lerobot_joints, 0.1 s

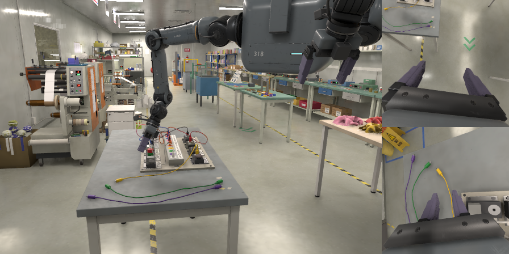R joints -19 91 -81 94 42 -10 -48, 133 -628 954, 51 -13 -85, -64 -72 -27, 33. L joints 129 52 -116 127 -69 50 -156, 307 182 1352, -41 -28 -87, -57 82 0, 94. Torso joints 659. Base. Camera 1130 310 1408, -81 -53 -24, -55 84 1
{"right_j1.pos": -19.3, "right_j2.pos": 91.3, "right_j3.pos": -81.0, "right_j4.pos": 94.0, "right_j5.pos": 41.6, "right_j6.pos": -9.9, "right_j7.pos": -48.2, "right_grip.pos": 35, "left_j1.pos": 128.8, "left_j2.pos": 52.4, "left_j3.pos": -116.0, "left_j4.pos": 127.2, "left_j5.pos": -68.6, "left_j6.pos": 49.9, "left_j7.pos": -156.4, "left_grip.pos": 100, "t1.pos": 658.8, "forward.pos": 0.0, "left.pos": 0.0, "turn_left.pos": 0.0}

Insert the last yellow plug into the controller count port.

{"right_j1.pos": -16.1, "right_j2.pos": 84.0, "right_j3.pos": -77.8, "right_j4.pos": 85.5, "right_j5.pos": 40.2, "right_j6.pos": -10.2, "right_j7.pos": -57.2, "right_grip.pos": 35, "left_j1.pos": 128.8, "left_j2.pos": 52.4, "left_j3.pos": -116.0, "left_j4.pos": 127.2, "left_j5.pos": -68.6, "left_j6.pos": 49.9, "left_j7.pos": -156.4, "left_grip.pos": 100, "t1.pos": 658.8, "forward.pos": 0.0, "left.pos": 0.0, "turn_left.pos": 0.0}
